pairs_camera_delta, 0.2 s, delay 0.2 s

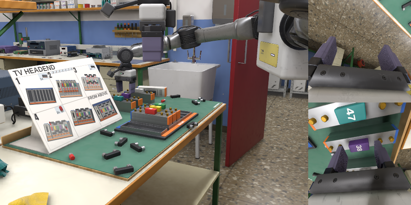R -140 -62 1523, 1 97 25, -88 -11 46, 60. L -1 -110 686, 1 97 25, 7 -25 97, 94. Base. Camera 417, -1 -97 -25

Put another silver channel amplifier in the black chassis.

R: position x=-1 y=+22 z=+4 | L: position x=+0 y=+0 z=+0 | base forward=+0 left=+0 turn_left=+0.0
